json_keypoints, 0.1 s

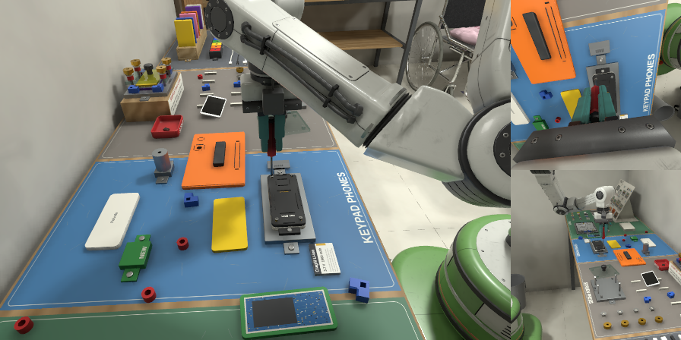R 637 1 907, 0 0 -100, -100 -5 0, 15. Base. Camera 660 476 1208, 1 -79 -61, -100 1 -4
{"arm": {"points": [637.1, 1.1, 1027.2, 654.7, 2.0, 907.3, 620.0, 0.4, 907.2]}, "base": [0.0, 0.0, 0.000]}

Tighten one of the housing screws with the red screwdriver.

{"arm": {"points": [637.3, 1.4, 1026.1, 646.5, -3.1, 906.1, 628.5, 5.8, 906.1]}, "base": [0.0, 0.1, 0.000]}
